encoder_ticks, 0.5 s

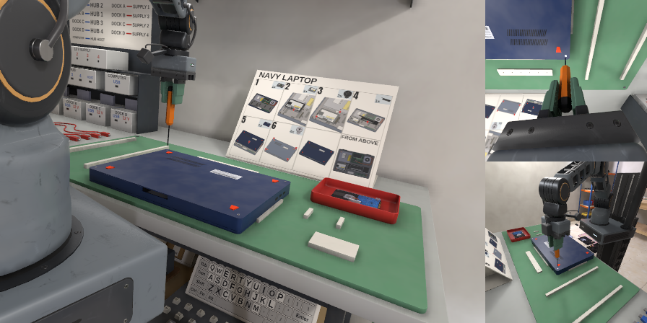R joints -34 46 65 0 69 12, 539 325 170, 0 0 -100, -37 93 0, 18. Torso joints 540. Base. Camera -9 -317 257, 78 57 -27, 61 -78 12
1659,2575,2783,2049,2833,2190,18,540,0,0,2048

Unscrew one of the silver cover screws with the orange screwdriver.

1666,2558,2813,2048,2821,2945,8,540,0,0,2048
